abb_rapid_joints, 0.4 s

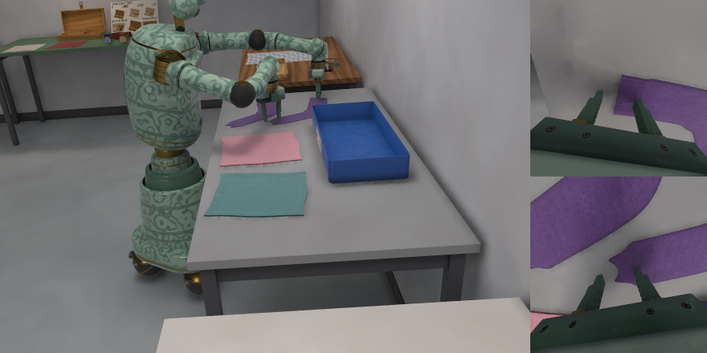R joints 88 29 -80 109 -143 118 102, 475 -95 828, 1 0 -100, 90 44 1, 51. L joints 103 16 -100 40 129 -98 46, 687 208 828, -1 -2 -100, -14 -99 2, 53. Torso joints 210. Base. Camera 548 -2094 1510, -5 90 -43, 100 3 -7
T_ROB_R: MoveAbsJ [88.2,29.5,-80.3,109.4,-143.2,118.0,102.4], vmax, fine, tool0;
T_ROB_R: g_MoveTo 51.0;
T_ROB_L: MoveAbsJ [102.6,16.2,-100.3,40.4,128.7,-98.4,46.0], vmax, fine, tool0;
T_ROB_L: g_MoveTo 53.4;
Set_torso [209.7];
Set_base [0.0,0.0,0.0];

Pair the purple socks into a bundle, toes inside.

T_ROB_R: MoveAbsJ [86.0,28.0,-81.2,106.4,-144.8,115.4,102.6], vmax, fine, tool0;
T_ROB_R: g_MoveTo 39.2;
T_ROB_L: MoveAbsJ [100.7,14.3,-100.0,38.0,127.4,-96.9,44.9], vmax, fine, tool0;
T_ROB_L: g_MoveTo 39.6;
Set_base [-0.1,-0.1,0.0];
